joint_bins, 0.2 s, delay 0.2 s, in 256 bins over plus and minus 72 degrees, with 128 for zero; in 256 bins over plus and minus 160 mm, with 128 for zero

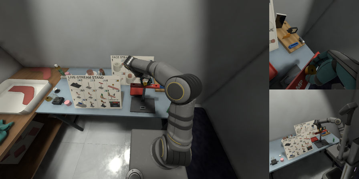R joints 3 28 40 89 -47 92 131, 466 101 1050, 1 2 -100, 8 -100 -2, 25, tips 11 20 104, 20 57 105, 5 58 105. Torso joints 577. Base. Head 2 52. Camera 16 162 1542, 62 2 -78, 4 -100 0

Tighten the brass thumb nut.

141 110 132 147 129 95 96 101 128 126 128 128 130 128 128 131 128 128 128 128 128 128 128
